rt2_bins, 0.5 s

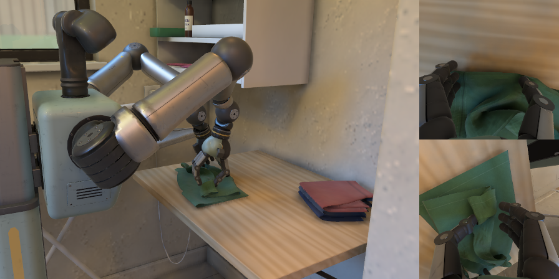R 447 52 48, -26 7 -96, -92 28 27, 37, tips 0 -30 145, 23 26 147, 0 25 147, -23 27 147. L 561 200 29, 41 10 -90, 10 -99 -6, 112, tips 0 66 145, 23 -64 146, 0 -64 146, -23 -64 147. Camera -87 -996 499, 44 86 -26, 89 -46 1

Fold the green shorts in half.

0 133 126 126 128 128 128 219 128 133 128 128 122 128 128 121 128 128 122 128 128 128 128 128 128 128 30 128 128 128 128 128 128 128 128 128 128 127 127
